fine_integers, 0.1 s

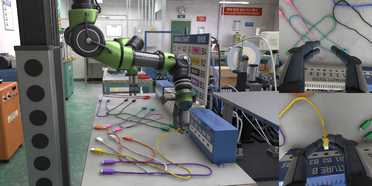R 404 -202 67, -1 8 -100, -4 100 8, 9, tips 0 -13 144, 12 13 146, -12 13 146. L 259 160 132, 0 0 -100, 0 100 0, 27, tips 0 22 146, 12 -21 146, -12 -22 146. Base. Camera 147 -1000 383, 12 97 -22, 99 -13 0
40388,-20171,6718,698,-31340,-1305,944,0,-1334,14383,1152,1311,14614,-1152,1328,14611,25913,15977,13244,75,-31374,-8,2696,0,2236,14561,1151,-2145,14638,-1152,-2194,14636,0,0,0

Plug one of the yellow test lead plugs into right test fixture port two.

41928,-20184,5952,218,-31356,-963,0,0,1268,12981,1151,-893,13515,-1152,-903,13575,25939,15986,13232,75,-31373,1,2700,0,2245,14488,1151,-2138,14636,-1152,-2233,14625,-2,-11,-1
